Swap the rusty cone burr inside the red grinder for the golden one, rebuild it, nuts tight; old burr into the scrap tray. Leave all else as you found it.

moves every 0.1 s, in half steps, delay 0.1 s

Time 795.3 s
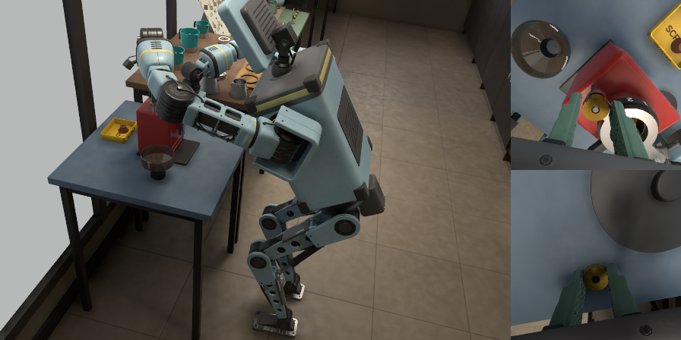C536 R455773699500600500403500523025e517699739 L429711624500600500446500584033e458673555

L500500500500380502500
L500500500500380502500e505486497
L500500500502380500500
L500498500502382500500e506484499
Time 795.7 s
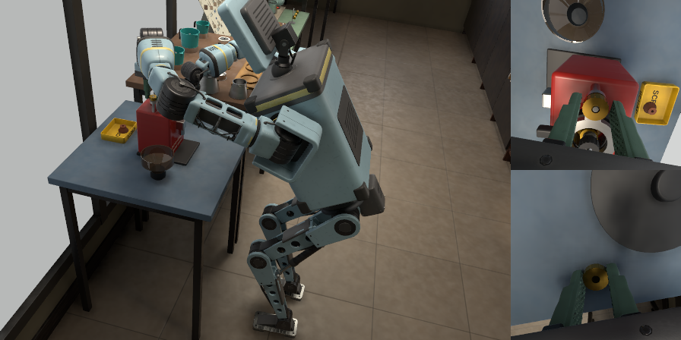C536 R455772699500600500403500523025e517699739 L429711624500600500400500510033e459670554

L500500498500382500500
L500500500500382502500
L500500500500380502500e506484501
L500500500500380500500
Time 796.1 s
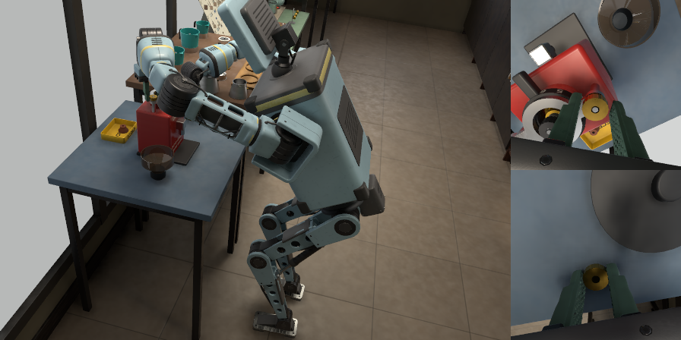C536 R455772699500600500403500523025e517699739 L429711624500600500430500428033e460667554

L500500500500380500500e508482500
L500500500500382502500
L500500500500380502500e510480500
L500500500502382501500
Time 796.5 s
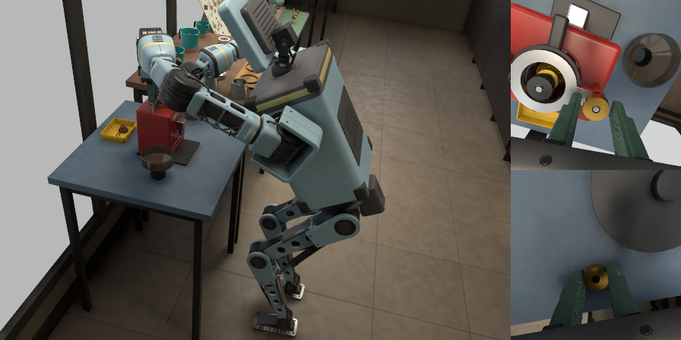C536 R455772699500600500403500523025e517699739 L429711624500600500512500401033e462663555

L500500500502382501500
L500500500500380500500e511480504
L500500500500396500467
L500498500500480500500
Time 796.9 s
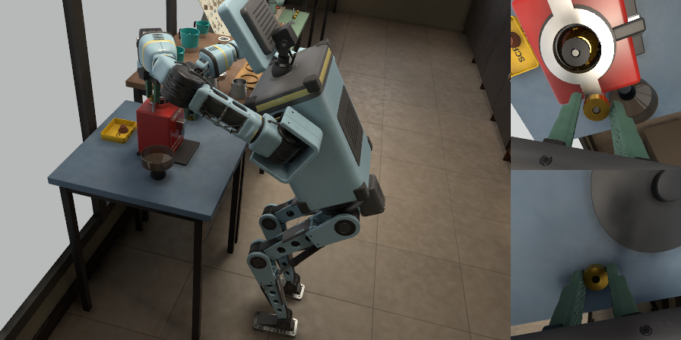C536 R455772699500600500403500523025e517699739 L429711624500600500585500447033e464659555

L502500500500570500500e495510495
L500500500500612500500
L500500500500620498500e491518498
L500500500500620498500
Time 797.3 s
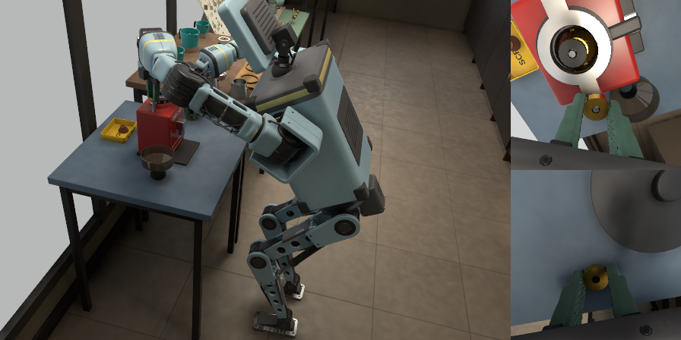C536 R455773699500600500403500523025e517699739 L429711624500600500550500413025e462662555

L500500500500620498500
L500500500500620498500e493516497
L500500500500620498500
L500500500498620500500
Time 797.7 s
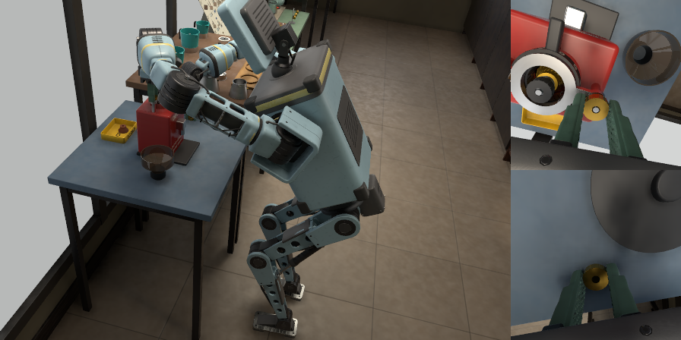C536 R455772699500600500403500523025e517699739 L429711624500600500463500407025e460666554

L500500500498618500500e494514501
L500500500498618499500
L500500500498620499500e497512503
L500500500500620500500
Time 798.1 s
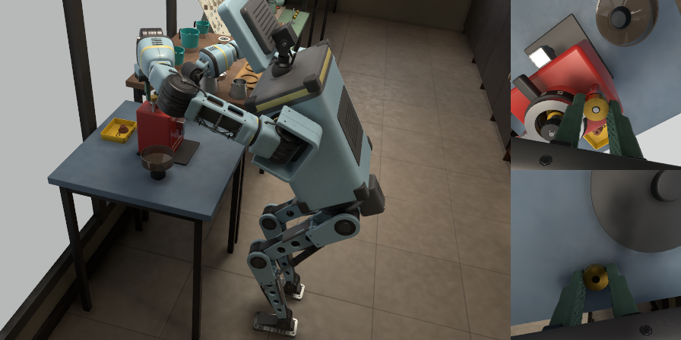C536 R455772699500600500403500523025e517699739 L429711624500600500404500470025e459670555

L500500500500620500500e496512499
L500500500500620498500
L500500500500620498500e497508503
L500500500500620498500
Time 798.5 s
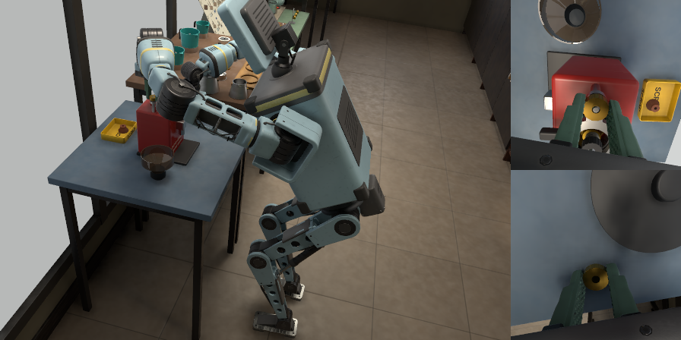C536 R455772699500600500403500523025e517699739 L429711624500600500417500556025e458672554

L500500500498620499500
L500500500498618499500e497512505
L500500500500618498500
L500502502500620500500e498506500
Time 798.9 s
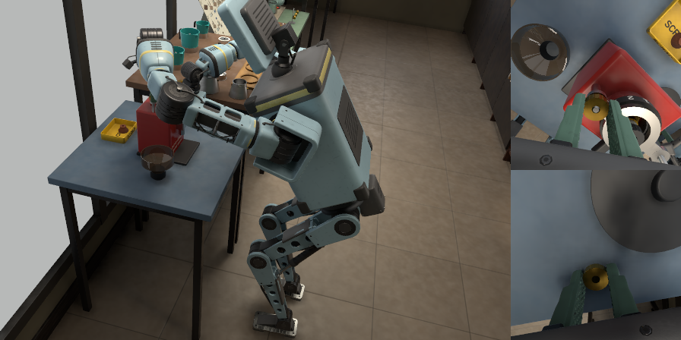C536 R455773699500600500403500523025e517699739 L429711624500600500492500600025e457675555

L500502502500620500500
L500502502498620500500
L500500502498610500500e499508502
L500500502500570500500
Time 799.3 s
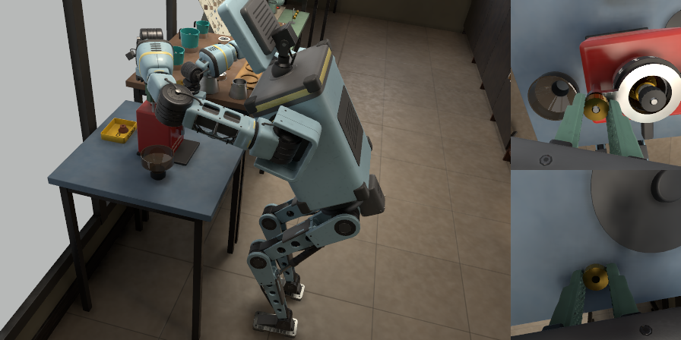C536 R455772699500600500403500523025e517699739 L429711624500600500573500569025e457677555

L500500502500526500500
hold
hold
L500500502500450500510e507476496
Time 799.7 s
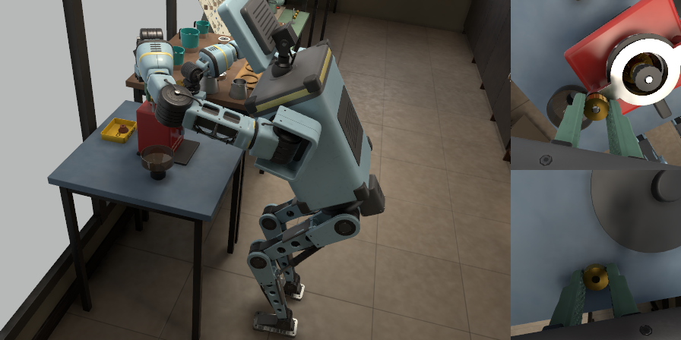C536 R455772699500600500403500523025e517699739 L429711623500600500585500552025e457677555

L500500502500400500508e509470496
L500500500500380500500
L500500500500380502500e505484497
L498500499500380502500
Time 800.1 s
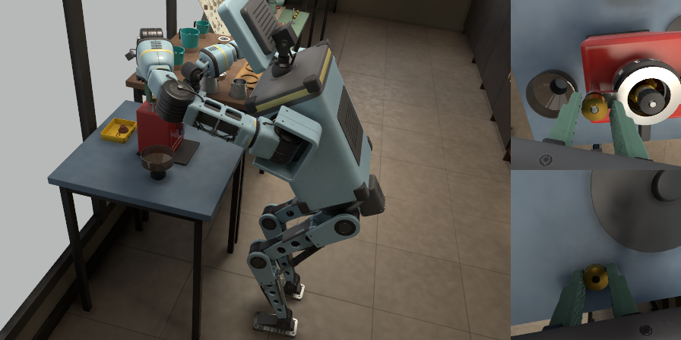C536 R455772699500600500403500523025e518699739 L429711624500600500531500595033e458672555

L500500498500380502500e505484497
L500502500500380500500
L500500500502382500500e504484501
L500500500500382502500
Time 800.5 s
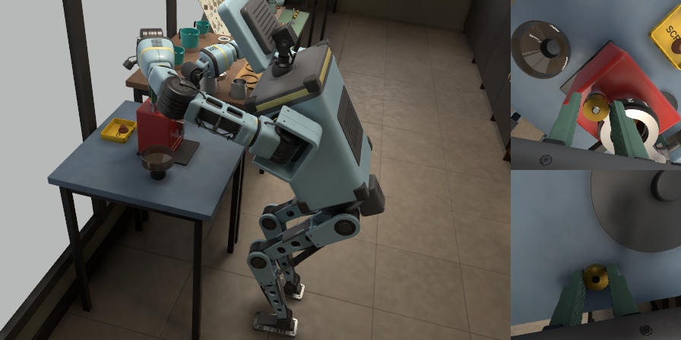C536 R455772699500600500403500523025e517699739 L429711624500600500446500584033e459669554

L500498500500380502500
L500500500500380500500e507484503
L500500500500382500500
L500500500500388502500
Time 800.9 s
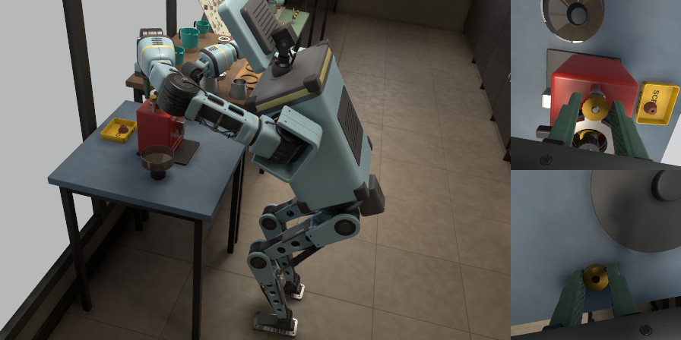C536 R455773699500600500403500523025e517699739 L429711624500600499400500510033e460666555

L500500500502392501500
L500500498502390500500
L500500498500386500500e507484503
L500500500500384500500
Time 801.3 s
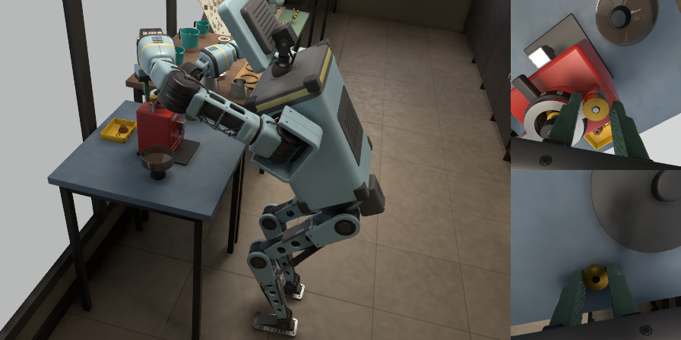C536 R455772699500600500403500523025e517698739 L429711624500600500426500433033e461664554

L500498502500382502500e511480502
L500500500500380502500
L500500500500380502500e511480504
L500500500500382500500
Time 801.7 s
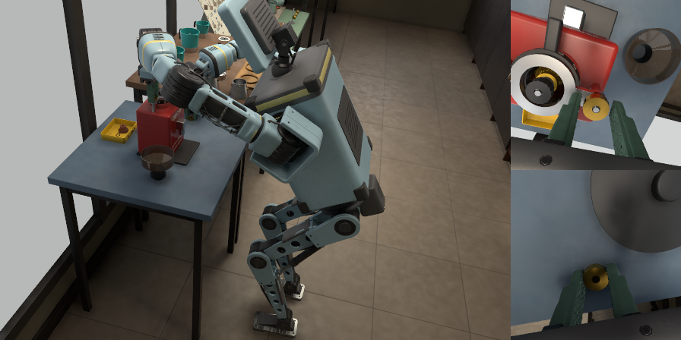C536 R455773699500600500403500523025e517699739 L429711624500600500506500400033e463660555

L500498500502382500500e514476505
L500500500502380501500
L500500498500384502467
L500500500500452500500e497506497
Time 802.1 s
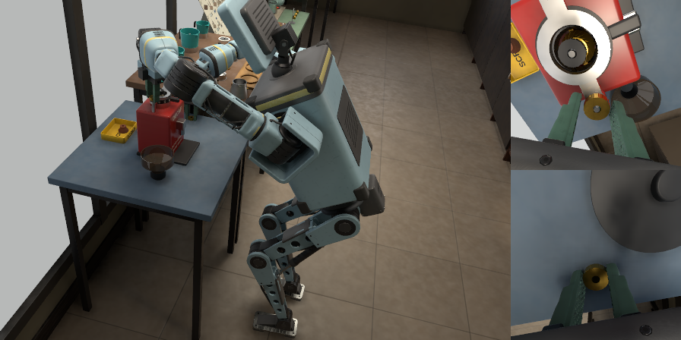C536 R455772699500600500403500523025e517699739 L429711624500600500581500442032e466655556

L500500500500548500500
L500500500500602500500
L500500500500618498500e488522495
L500500500500620498500
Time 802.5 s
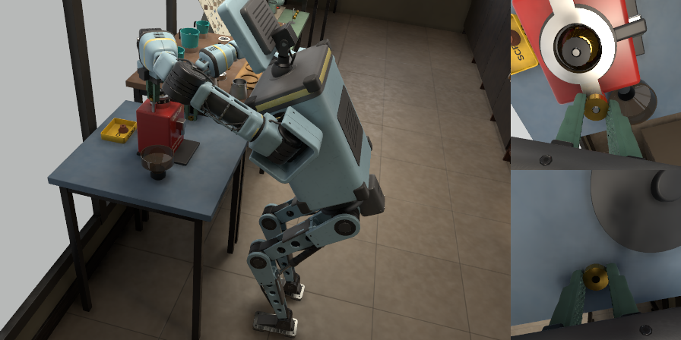C536 R455772699500600500403500523025e517699739 L429711624500600500556500417024e463660555

L500500500500620498500
L500500500500620498500e492518500
L500500500498620499500
L500500500498614499500e494514501
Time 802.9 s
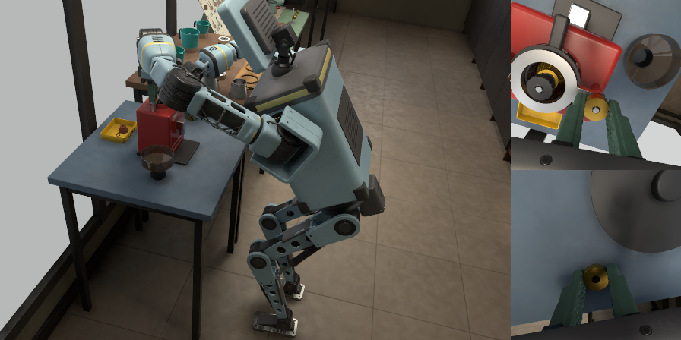C536 R455773699500600500403500523025e517699739 L429711624500600500470500405024e461665554

L500500500498608499500e499504502
L500500500498608500500
L500500500498614500500e496510501
L500500500498618499500
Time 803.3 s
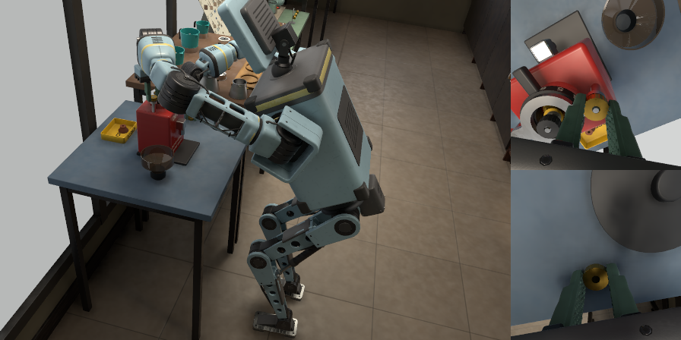C536 R455773699500600500403500523025e517699739 L429711624500600500409500458024e460667554

L500500500498618499500e496514501
L500500500500620500500
L500500500500620498500e496514499
L500500500500618498500
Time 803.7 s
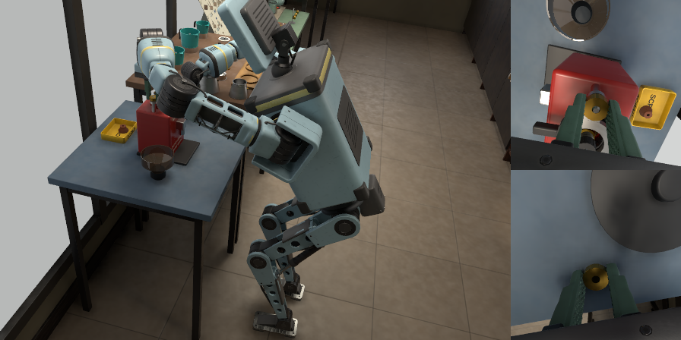C536 R455772699500600500403500523025e517699739 L429711624500600500411500545024e459670554

L500500500500618498500e496512501
L498500500498620499500
L498500500498620500500e497512503
L498500500500620500500
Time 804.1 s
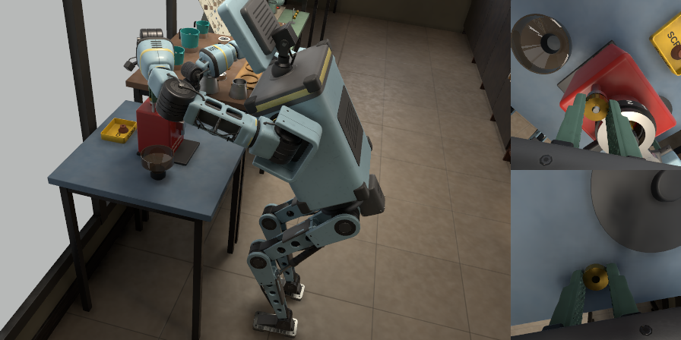C536 R455772699500600500403500523025e517699739 L429711624500600500479500598024e458673554

L498500500500620498500e497508505
L498500500498620499500
L499500502498618500500e500506500
L499500502500596500500
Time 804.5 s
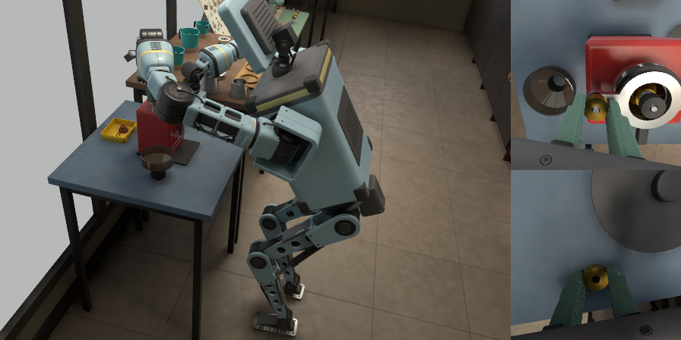C536 R455772699500600500403500523025e517699739 L429711624500600500563500577024e457675555

L499500502500550500500
L499500502500514500500
hold
hold
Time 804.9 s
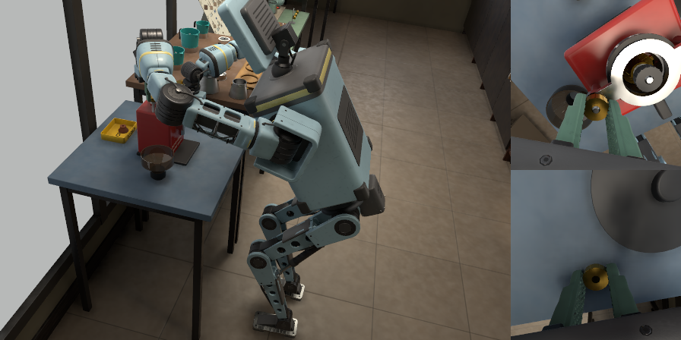C536 R455772699500600500403500523025e517699739 L429711623500600500585500552024e457676555

L499500502500450500510
L499500502500400502509e508474498
L500500502500380502500e511464495
L502500500500380500500
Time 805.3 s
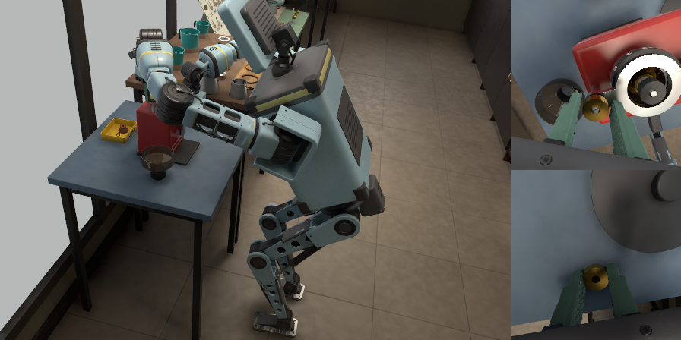C536 R455773699500600500403500523025e517699739 L429711624499600500552500585033e458672554

L500502498500380500500e506486499
L500500500500380500500
L500498500500382502500e506482501
L500500500500380502500
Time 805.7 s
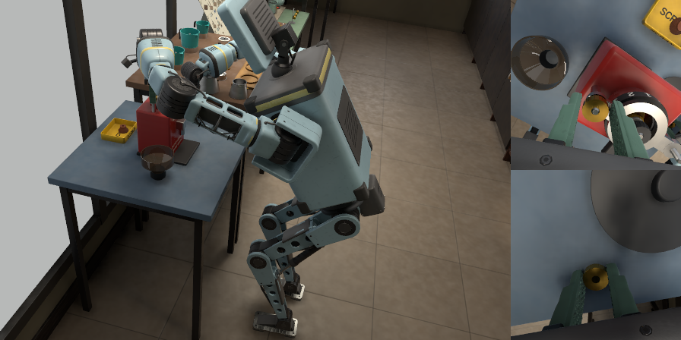C536 R455773699500600500403500523025e517699739 L429711624500600500466500594033e459669554

L500500500500380502500e506484501
L500502500502382500500
L500498500502388500500
L500500498500394500500
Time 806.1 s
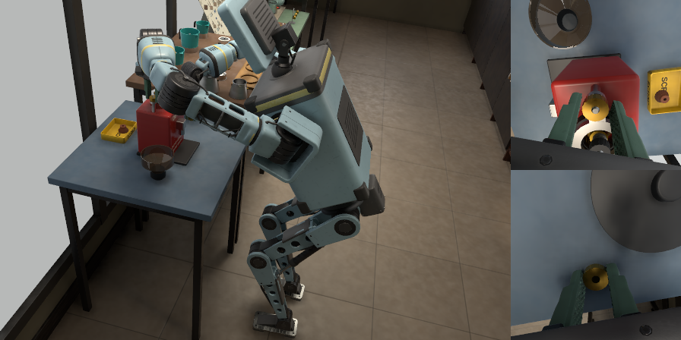C536 R455772699500600500403500523025e517699739 L429712624500600500405500533033e460666554

L500500500500390502500e506486501
L500500500500384502500
L500498500500382500500e511480502
L500500498500382500500
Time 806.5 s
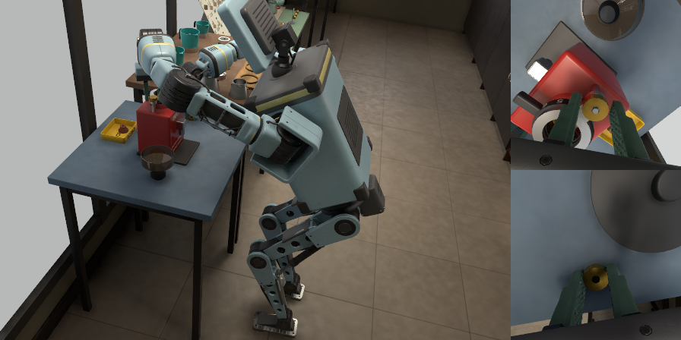C536 R455772699500600500403500523025e517699739 L429711624500600500413500451033e462663555

L500500500500380500500e511480502
L500500500500380502500
L500500500500380502500e511480504
L500500500502382501500
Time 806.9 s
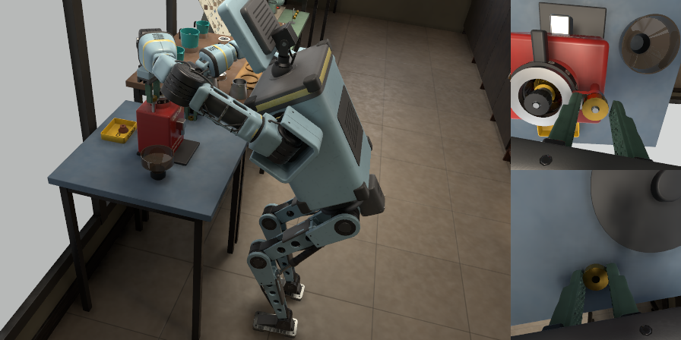C536 R455772699500600500403500523025e517699739 L429711624500600500484500401033e464659556

L500500500502382500500e514478505
L500500500500382500500
L500498500500382502500e516474508
L500500500500384502467
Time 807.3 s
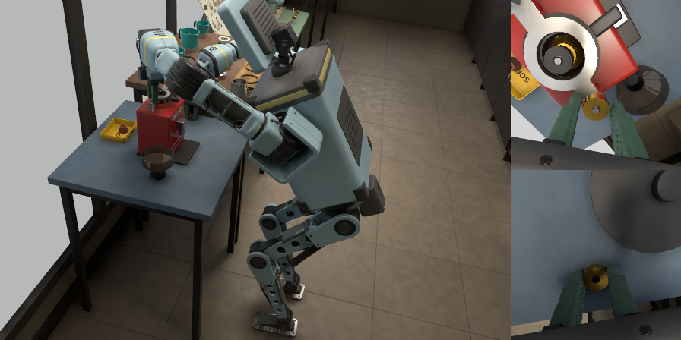C536 R455772699500600500403500523025e517699739 L429712624500600500566500425033e467654557

L500500500500448500500e495508497
L500500500500542500500e474540486
L500500500500596500500
L500500500500612498500
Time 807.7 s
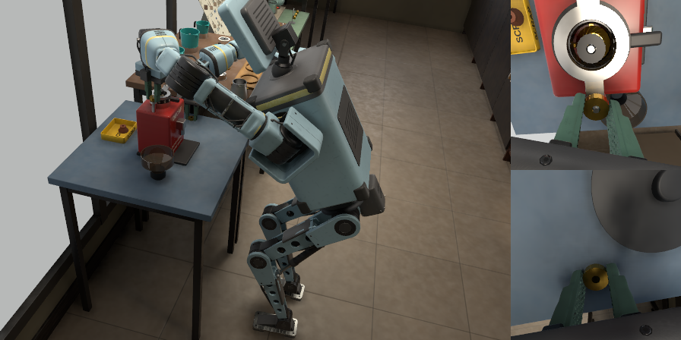C536 R455773699500600500403500523025e517699739 L429711624500600500575500434026e464658555

L500500500500612498500e489520496
L500500500500612498500
L500500500500612498500
L502500500500612498500e492516500
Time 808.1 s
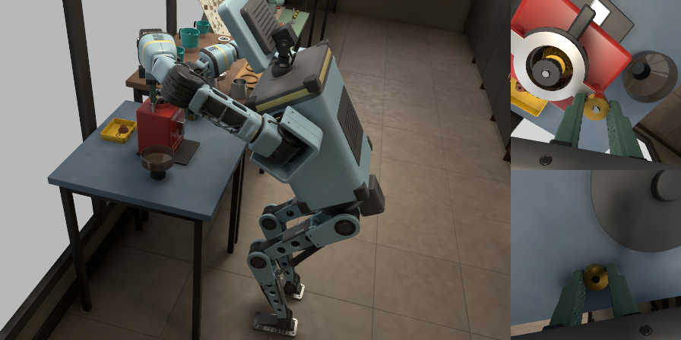C536 R455772699500600500403500523025e517699739 L429711624500600500500500400026e462663554

L502500500498612499500
L502500500498610499500
L502500500498608499500e497508503
L500500498498606499500e500500502
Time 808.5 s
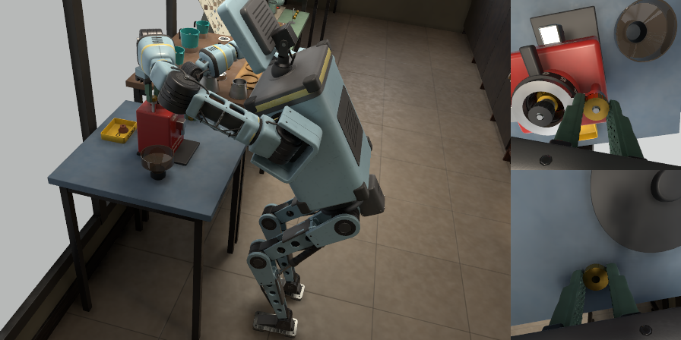C536 R455773699500600500403500523025e517699739 L429711624500600501426500432026e460666554

L500500498498608499500
L500500498498610500500e496512499
L500500498500610500500
L500500498500612500500e494510501
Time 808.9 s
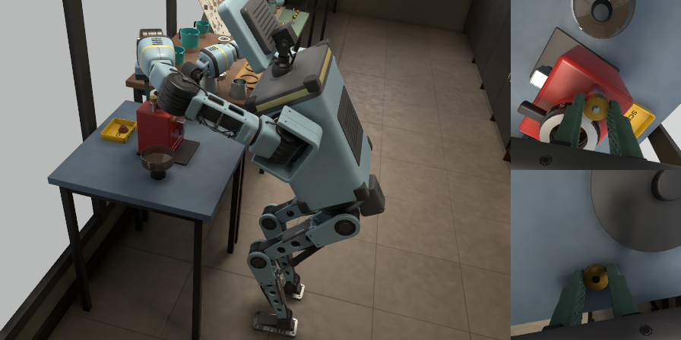C536 R455773699500600500403500523025e517699739 L429712624500600500400500507026e459669554

L500500498498612499500
L500500498498612499500
L498500499500610498500e496512501
L498500500500610498500
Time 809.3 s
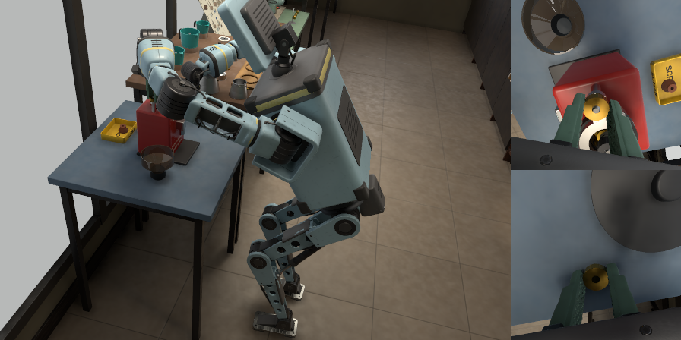C536 R455772699500600500403500523025e517699739 L429712624500600500439500579026e458671554

L498500500498582500500
L498500500498538500500
hold
hold
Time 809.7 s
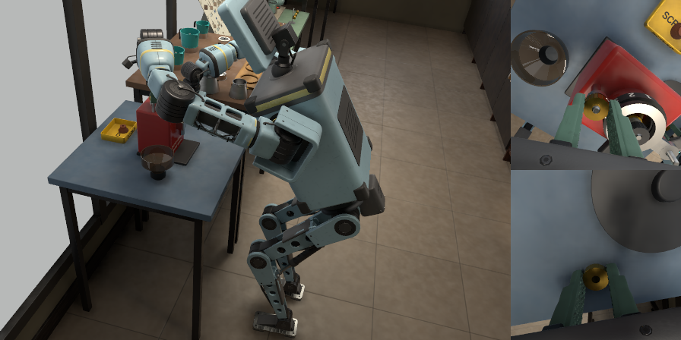C536 R455772699500600500403500523025e517699739 L429712624500600500482500598026e458673554

L498500500500540500500e500496502
L498500500500582500500
L498500500498598500500
L498500500498592500500
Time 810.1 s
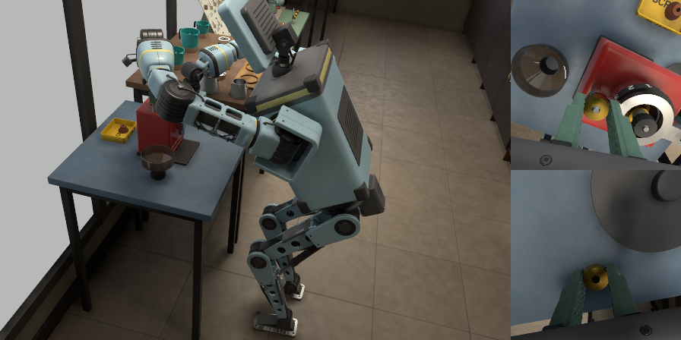C536 R455772699500600500403500523025e517699739 L429712624500600501521499598026e458674554

L499500502498558500500e499502506
L499500502498522500500
hold
hold
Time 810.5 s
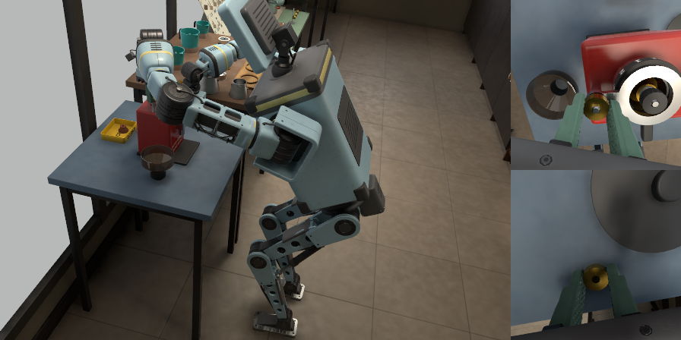C536 R455772699500600500403500523025e517699739 L429712623500600500554500584026e457675554

L499500502500528500500
L499500502500558500500
L499500502500572500500e499502504
L499500502500568500500
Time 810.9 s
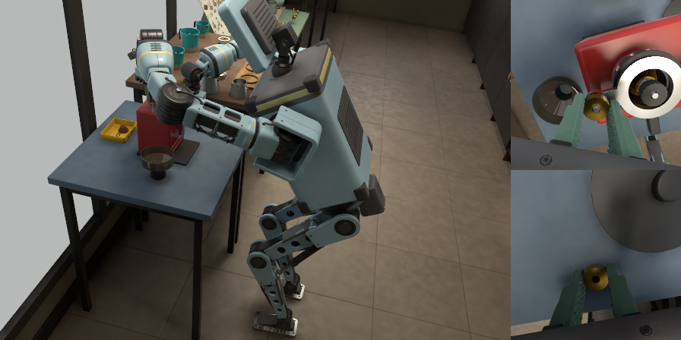C536 R455772699500600500403500523025e517699739 L429712623500600500575500566026e457676554

L499500502500542500500
L500500502500516500500
hold
hold
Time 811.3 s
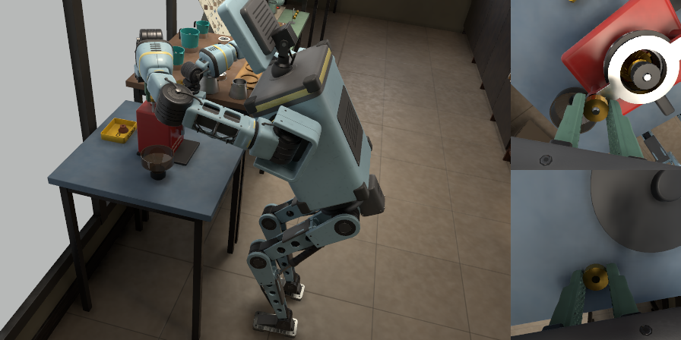C536 R455772699500600500403500523025e517699739 L429712624500600501589500545025e457676555

L500500500500452500510
L500500500500404500508e502488501
L500500500500384500500
L500500500500384502500
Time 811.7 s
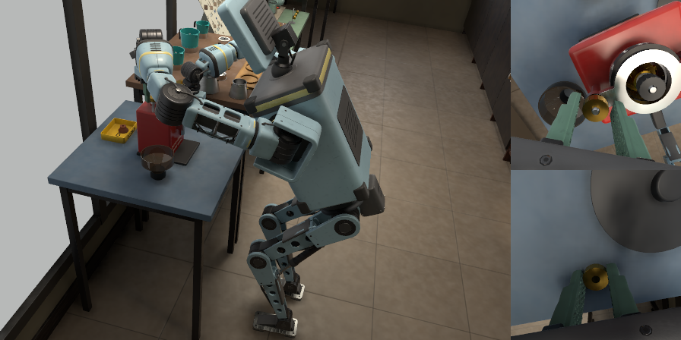C536 R455772699500600500403500523025e517699739 L429712624500600500560500580033e457674555

L500502500500384502500e502488501
L500500500500382500500
L500498500500382500500e506484499
L500500500500384500500
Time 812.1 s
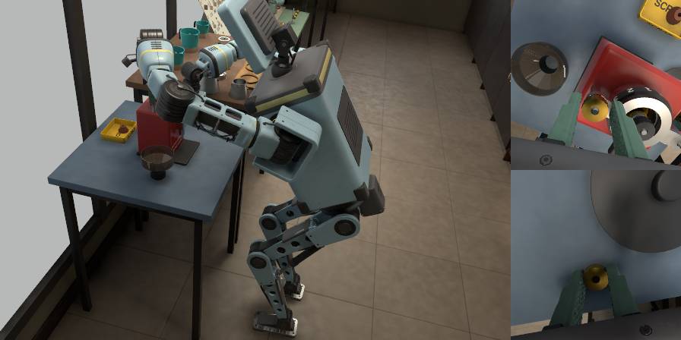C536 R455772699500600500403500523025e517699739 L429712624500600500476500597033e458672554

L500500500500384502500e505486497
L500500500500382502500
L500498498500382500500e506486499
L500500500500400500467
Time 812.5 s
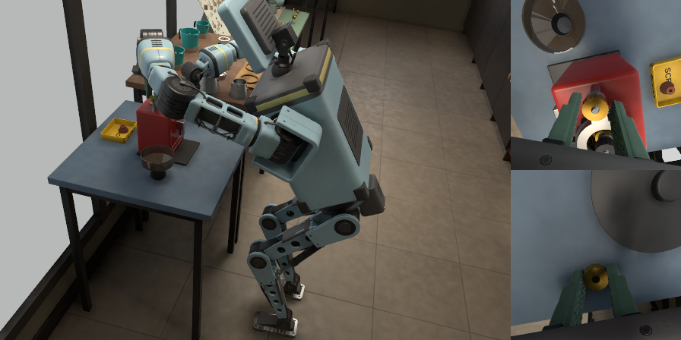C536 R455773699500600500403500523025e517699739 L429712624500600500410500544033e459669554

L500500500500482500500
L500500500500570500500e498506499
L500500500500610500500
L500500500500618500500e496512499
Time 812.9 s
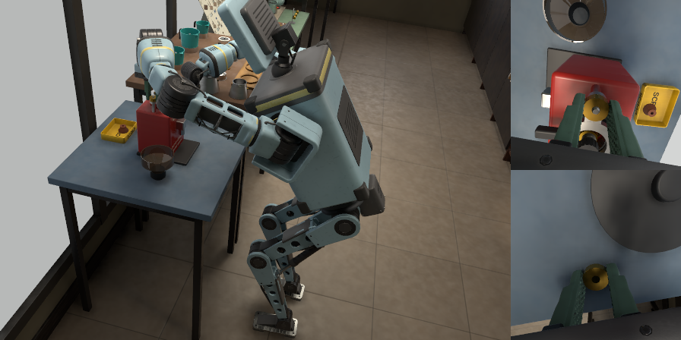C536 R455772699500600500403500523025e517699739 L429712624500600500413500549025e459670554

L500500500500620498500
L500500500500614498500e497508503
L500500502500574500500
L500500500500528500500
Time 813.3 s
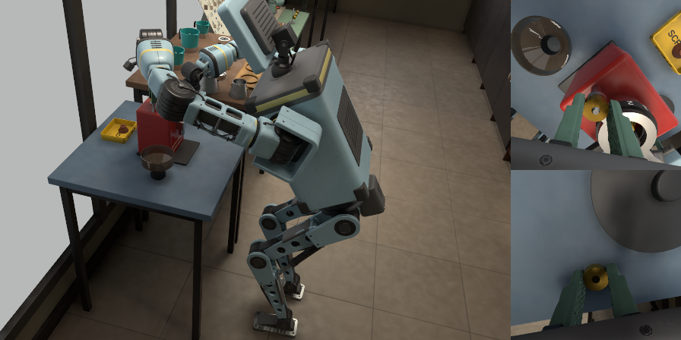C536 R455772699500600500403500523025e517699739 L429712624500600500475500597026e458672554

hold
L500500500500502500500
L500500500500508500500
L500500502500542500500
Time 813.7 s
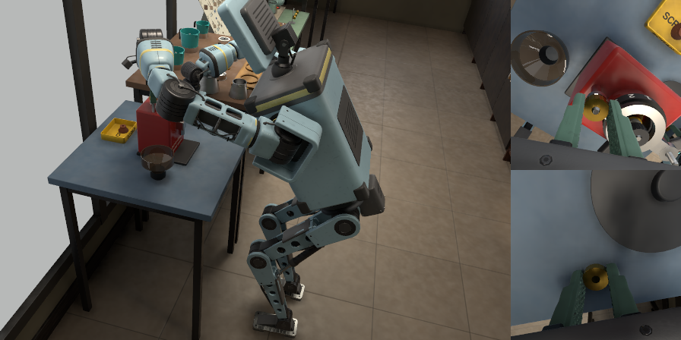C536 R455772699500600500403500523025e517699739 L429712624500600500481500598026e458672554

L500500502500580500500
L500500502500598500500e497508503
L500500502500594500500
L500500502500564500500
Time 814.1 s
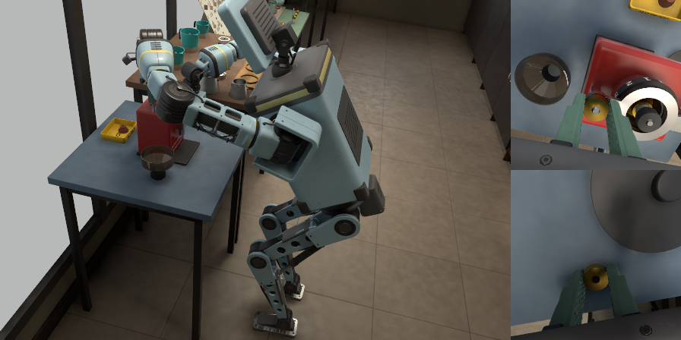C536 R455772699500600500403500523025e517698739 L429712624500600500536500593026e458674554

hold
hold
hold
L500500500500532500500
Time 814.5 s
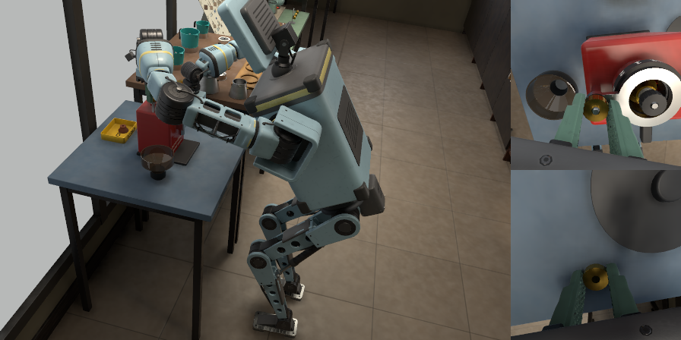C536 R455772699500600500403500523025e517699739 L429712624500600500552500585026e457675554

L500500500500564500500
L500500500500576500500e499502502
L500500500500570500500
L500500500498546500500
